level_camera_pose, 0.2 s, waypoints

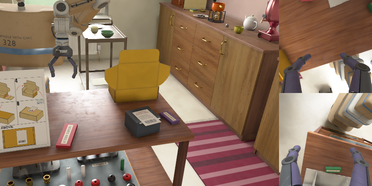R -790 552 1241, 3 100 -5, 84 0 54, 126, tips 0 -78 144, 0 77 145. L -333 552 1264, 0 100 -9, -100 0 -1, 81, tips 0 49 146, 0 -48 146. Base. Camera 1497, 3 44 90, 100 -6 0
R303638560503600495584500554126t500500500i500500500 L417638566500600491400500499081t500500500i500500500 B500500500

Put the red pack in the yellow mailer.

R312642552508599489584499554126t500501500 L422642552500598479400500499081
